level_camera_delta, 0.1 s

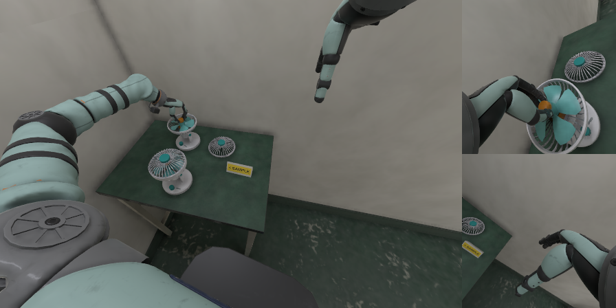R 140 126 254, 0 100 0, 37 0 93, 81, tips 13 -10 103, 18 89 104, 3 90 105. L -241 445 579, 0 100 0, -77 0 -64, 15, tips 16 -22 104, 18 -51 105, 4 -50 105. Base. Camera 593, -3 77 64, 100 4 0

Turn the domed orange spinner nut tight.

R500500500 L500503500500500500485t495479493i498515495m500504498 B500500500
